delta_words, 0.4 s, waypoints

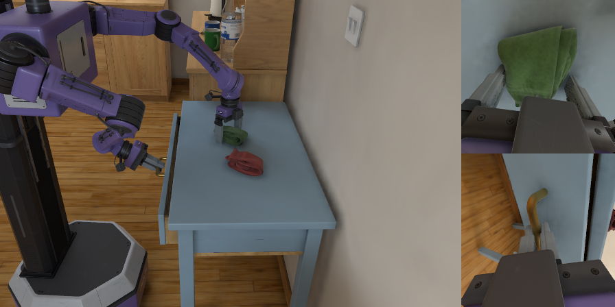R -228 788 1175, 85 52 5, 52 -86 3, 12. L 19 688 1257, 0 100 0, -66 0 -75, 94. Base. Camera 1440, 2 52 85, 100 -4 0

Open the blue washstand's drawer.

R left 143 down 1 near 8 tipleft 1 close 12 L left 1 tipaway 0 open 1 B500500500
